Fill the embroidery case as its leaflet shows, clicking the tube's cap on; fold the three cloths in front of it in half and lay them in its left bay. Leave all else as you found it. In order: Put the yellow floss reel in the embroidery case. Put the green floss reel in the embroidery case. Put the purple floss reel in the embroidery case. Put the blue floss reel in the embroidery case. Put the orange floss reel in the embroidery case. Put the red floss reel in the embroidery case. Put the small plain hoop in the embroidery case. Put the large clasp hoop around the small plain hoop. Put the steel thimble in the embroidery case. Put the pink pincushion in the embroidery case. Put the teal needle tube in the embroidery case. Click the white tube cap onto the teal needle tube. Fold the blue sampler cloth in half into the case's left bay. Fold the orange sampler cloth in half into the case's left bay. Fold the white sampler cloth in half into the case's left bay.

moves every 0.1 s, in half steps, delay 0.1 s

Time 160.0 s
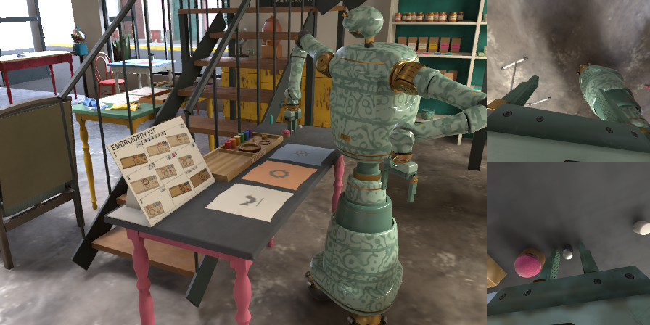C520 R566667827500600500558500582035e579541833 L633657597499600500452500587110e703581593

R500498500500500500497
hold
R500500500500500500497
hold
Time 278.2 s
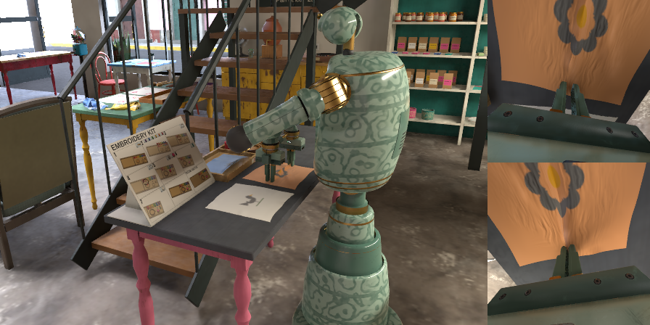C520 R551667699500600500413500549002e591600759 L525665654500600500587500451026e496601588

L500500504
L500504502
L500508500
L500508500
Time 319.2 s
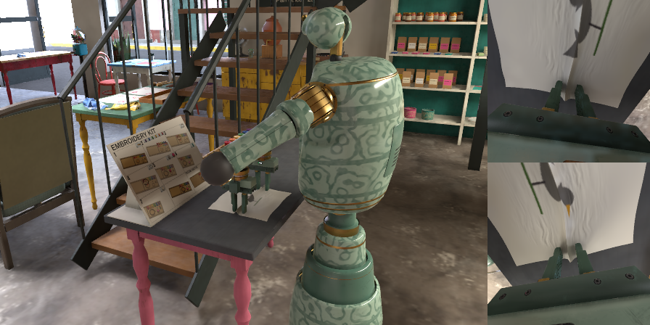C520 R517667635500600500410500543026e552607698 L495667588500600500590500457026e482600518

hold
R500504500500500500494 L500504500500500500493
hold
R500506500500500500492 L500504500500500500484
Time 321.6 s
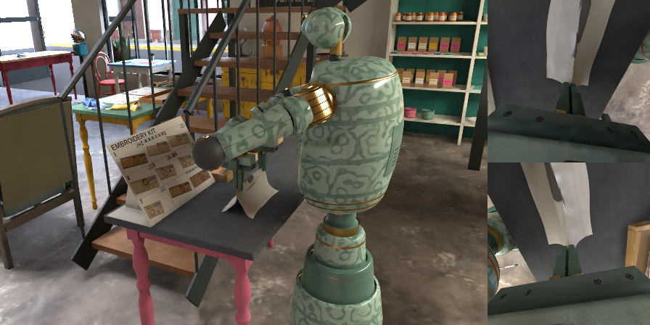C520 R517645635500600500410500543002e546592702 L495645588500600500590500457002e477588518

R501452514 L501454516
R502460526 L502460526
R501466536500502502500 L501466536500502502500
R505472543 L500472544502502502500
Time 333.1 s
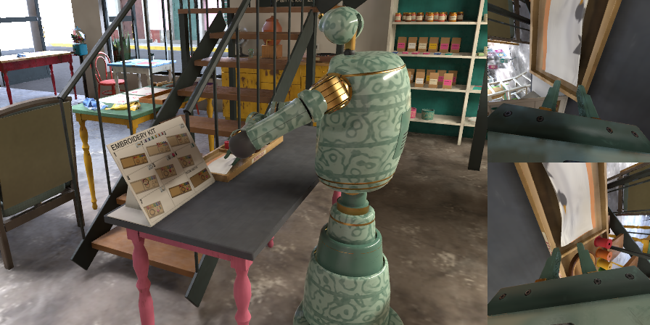C520 R508648714449582525427443537043e587605752 L485648668449582526573558463043e499604583

R544466477490500477511 L546466478488498477511
R546468478490500477500 L544466475488498477500
R548470478488500477516 L546468474488500477516
R550470478488502477500 L546470472488500477500
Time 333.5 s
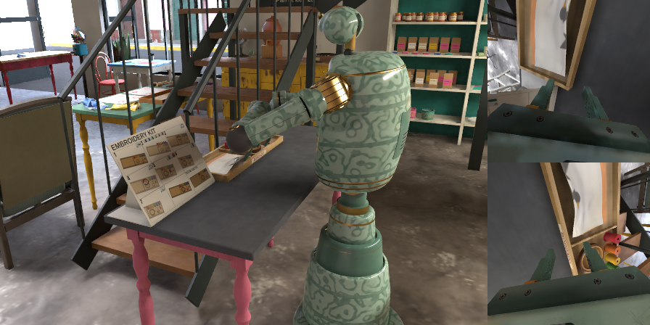C520 R517641709462591519419458540067e585600754 L494641663462591519581542459067e497599583

R552470478488502477515 L546470472488500477515
R554472480488500475500 L545472469488500477500
R554474482488500475515 L547474466488500475515
R556474482488500475500 L547474466488498475500
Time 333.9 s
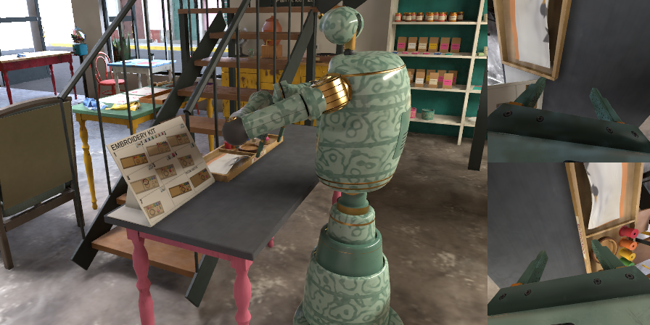C520 R528635706478597511413475543098e584593756 L503635657477597511586525456098e494592583

R554474482488500477508 L545474467488498477508
R545478486489500481500 L538478473489500481500
R533484489491500485500 L528486478491500485500
R521492492495500490500 L517492487495500490500
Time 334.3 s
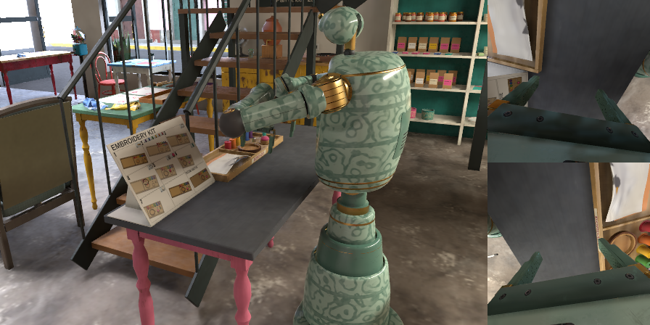C520 R538630703492600504411491544108e584586759 L512630651491600504589509455108e491585581

R510496495 L508494495
L504496498
hold
hold
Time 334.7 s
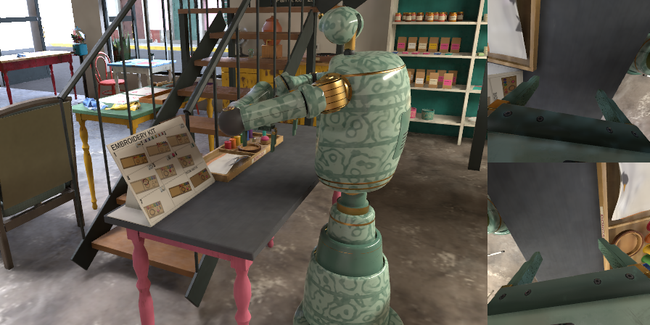C520 R540629702495600503411494545108e584584760 L514630650495600503589506455108e491584581

hold
hold
hold
hold
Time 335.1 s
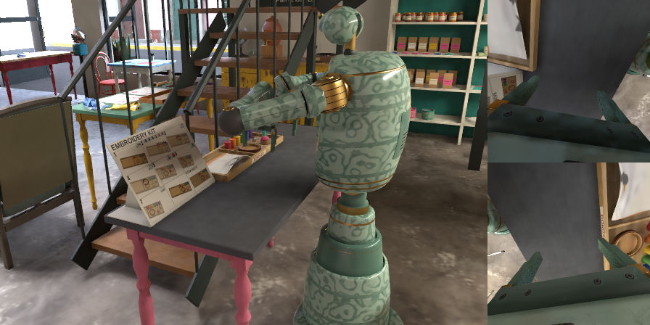C520 R540629702495600503411494544108e584584760 L514630650495600503589506455108e491584581

hold
hold
hold
hold
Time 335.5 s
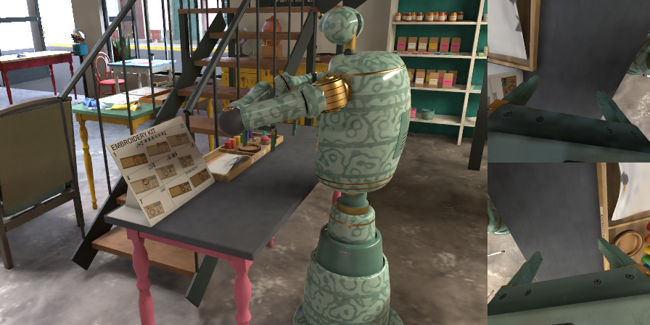C520 R540629702495600503411494544108e584584760 L514630650495600503589506455108e491584581

done
